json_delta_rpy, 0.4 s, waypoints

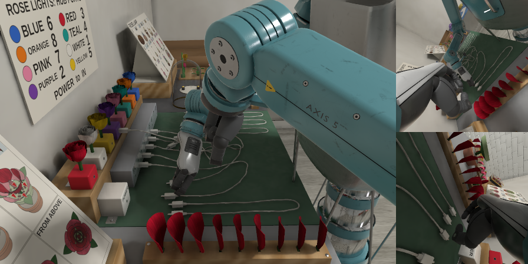R 465 47 51, 46 2 -89, -6 100 0, 8, tips 18 30 106, 18 64 108, 7 44 74. L 378 220 259, 25 0 -97, 0 100 0, 8, tips 17 -30 106, 18 -63 108, 6 -44 74. Base. Camera 388 608 512, 3 -88 -48, -100 -1 -3

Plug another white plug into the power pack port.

{"right": {"position": {"x": -4.7, "y": 9.3, "z": -7.1}, "rotation": {"roll": 0.2, "pitch": 0.2, "yaw": 0.0}, "grip": 0.09, "thumb": {"thumb_x": 0.5, "thumb_y": -0.6, "thumb_z": 0.0}, "index": {"index_x": -0.1, "index_y": -0.3, "index_z": 0.0}, "middle": {"middle_x": 0.0, "middle_y": 0.2, "middle_z": 0.1}}, "left": {"position": {"x": 0.1, "y": -0.1, "z": -0.1}, "thumb": {"thumb_x": 0.5, "thumb_y": 0.8, "thumb_z": 0.4}, "index": {"index_x": -0.7, "index_y": -0.4, "index_z": 0.1}, "middle": {"middle_x": 0.0, "middle_y": 0.4, "middle_z": 0.0}}}
